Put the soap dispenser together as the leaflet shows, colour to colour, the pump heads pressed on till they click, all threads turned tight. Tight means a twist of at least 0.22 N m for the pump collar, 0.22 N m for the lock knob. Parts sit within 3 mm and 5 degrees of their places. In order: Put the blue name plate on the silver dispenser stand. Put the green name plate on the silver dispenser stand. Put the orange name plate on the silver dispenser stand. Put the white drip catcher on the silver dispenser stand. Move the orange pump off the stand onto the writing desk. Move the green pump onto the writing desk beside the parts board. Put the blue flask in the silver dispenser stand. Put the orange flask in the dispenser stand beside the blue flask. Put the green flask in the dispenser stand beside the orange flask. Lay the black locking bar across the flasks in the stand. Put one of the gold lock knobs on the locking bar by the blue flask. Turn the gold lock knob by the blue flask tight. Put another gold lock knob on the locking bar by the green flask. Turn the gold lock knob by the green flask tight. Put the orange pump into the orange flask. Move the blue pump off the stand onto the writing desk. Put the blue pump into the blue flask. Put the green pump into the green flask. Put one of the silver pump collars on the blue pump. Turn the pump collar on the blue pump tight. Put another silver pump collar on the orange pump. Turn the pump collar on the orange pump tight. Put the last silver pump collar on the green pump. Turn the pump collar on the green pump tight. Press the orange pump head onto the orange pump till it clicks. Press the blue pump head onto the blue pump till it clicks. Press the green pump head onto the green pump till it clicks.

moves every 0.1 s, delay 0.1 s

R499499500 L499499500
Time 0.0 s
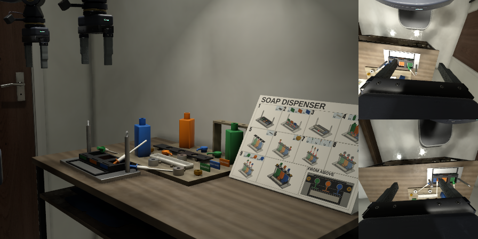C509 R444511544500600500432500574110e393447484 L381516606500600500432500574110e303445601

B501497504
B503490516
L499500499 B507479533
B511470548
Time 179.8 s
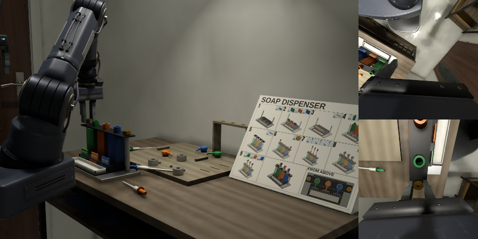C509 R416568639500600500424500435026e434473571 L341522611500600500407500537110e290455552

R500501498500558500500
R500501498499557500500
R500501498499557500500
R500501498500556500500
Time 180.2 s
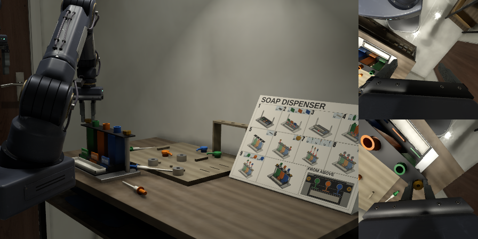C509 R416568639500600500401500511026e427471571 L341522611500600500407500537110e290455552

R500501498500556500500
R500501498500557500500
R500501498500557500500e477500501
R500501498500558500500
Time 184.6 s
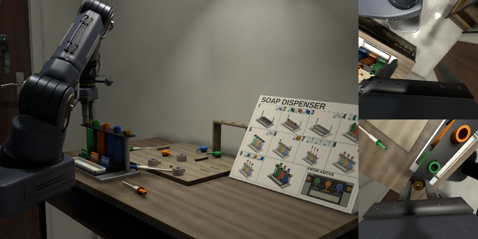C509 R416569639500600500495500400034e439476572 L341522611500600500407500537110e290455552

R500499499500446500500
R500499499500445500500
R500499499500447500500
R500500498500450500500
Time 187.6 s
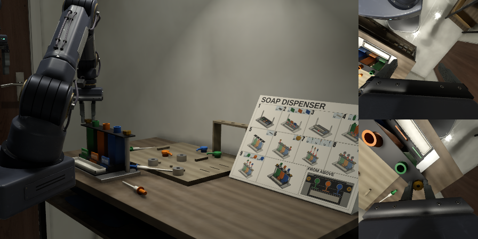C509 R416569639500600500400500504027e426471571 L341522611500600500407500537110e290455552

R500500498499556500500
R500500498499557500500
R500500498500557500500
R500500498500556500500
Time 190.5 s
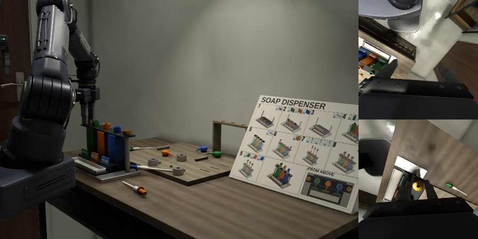C509 R416569639500600500522500598035e408472571 L341522611500600500407500537110e290455552

R500499499500447500500
R500499499500446500500
R501500499500447501500
R501499499500446501500
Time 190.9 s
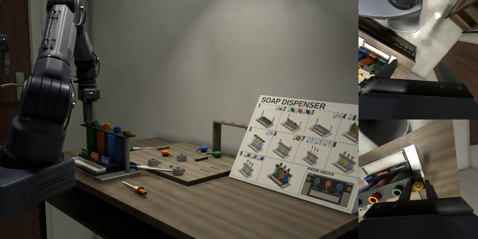C509 R415569639500600500448500586035e416471571 L341522611500600500407500537110e290455552

R501499499500445500500
R500499499500446500500
R500500499500446500500e514502501
R500500499500446500500
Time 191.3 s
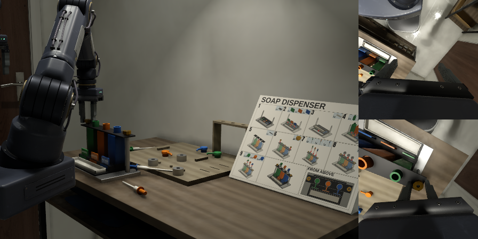C509 R416569639500600500403500526035e424471571 L341522611500600500407500537110e290455552

R500499498500445500500
R501499498500446500500
R501499499500445500500
R500500499500445500500
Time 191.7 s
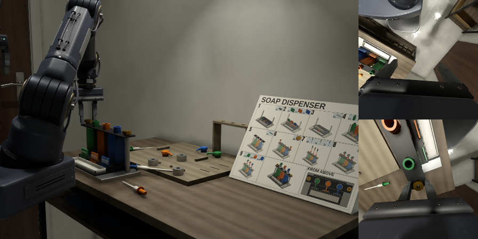C509 R416569638500600500413500450035e430472571 L341522611500600500407500537110e290455552

R500500499500446501500
R500499499500445501500
R500499499500445500500
R500499499501446500500
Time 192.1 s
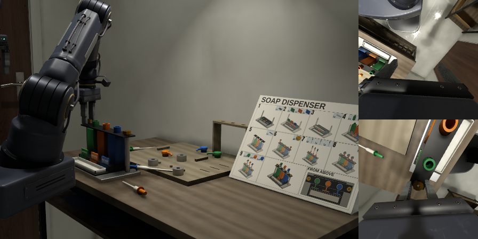C509 R416569639500600500473500404035e437475572 L341522611500600500407500537110e290455552

R500500498500446500500
R500499499500449500500
R500499499500468500500
R500499499501486500500
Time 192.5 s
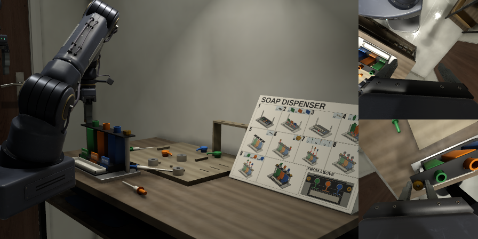C509 R416569639500600500543500410035e442478572 L341522611500600500407500537110e290455552

hold
R500500499500500500487
hold
hold
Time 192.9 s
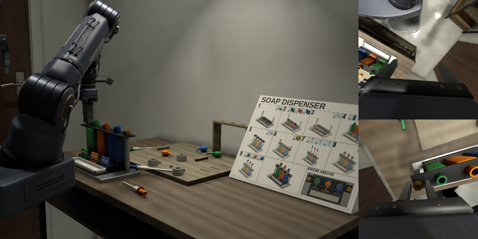C509 R416569639500600500548500413035e443478572 L341522611500600500407500537110e290455552

hold
hold
hold
R500499499500504500500
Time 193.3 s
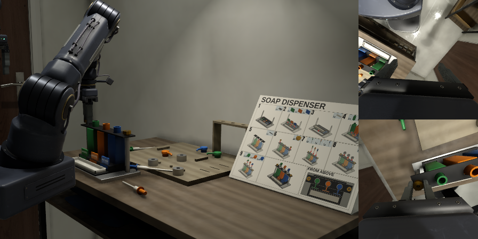C509 R416569639500600500548500412027e443478573 L341522611500600500407500537110e290455552

R500499499500522500494
R500499499500542500500
R500499499500553500500
R500499499500556500500
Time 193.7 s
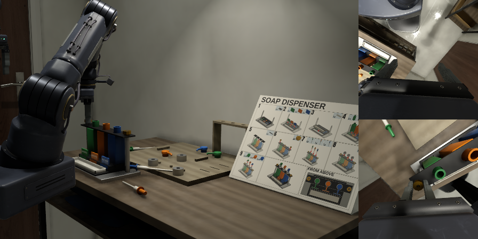C509 R416569639500600500511500401027e441477572 L341522611500600500407500537110e290455552

R500499499500555500500
R500499499500556500500
R500499499500556500500
R500499498500556500500
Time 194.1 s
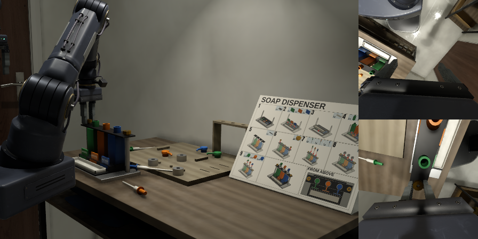C509 R416569639500600500438500422027e435474572 L341522611500600500407500537110e290455552

R500499498500555500500
R500499498500555500500
R500499498500556500500
R500499498500556500500
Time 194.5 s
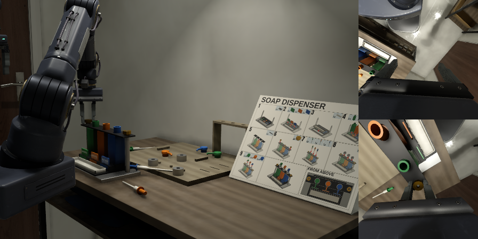C509 R416569639500600500401500490027e429472571 L341522611500600500407500537110e290455552

R500499498500555500500
R500499498500556500500
R500499498500555500500
R500499498500556500500
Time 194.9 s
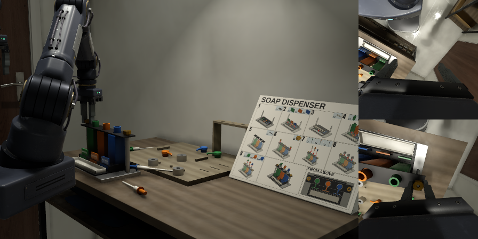C509 R416569639500600500423500563027e422471571 L341522611500600500407500537110e290455552

R500499498500554500500
R500499498500556500500
R500499498500556500500e477503501
R500499499500556500500
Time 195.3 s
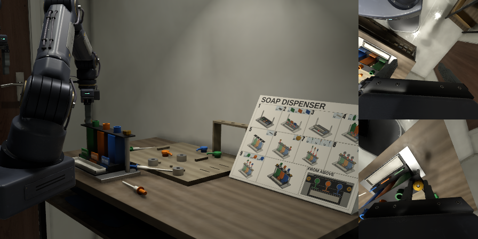C509 R416569639500600500489500599027e414471570 L341522611500600500407500537110e290455552

R500499499500555500500
R500499499500555500500
R500499499500556500500
R500499499500555500500
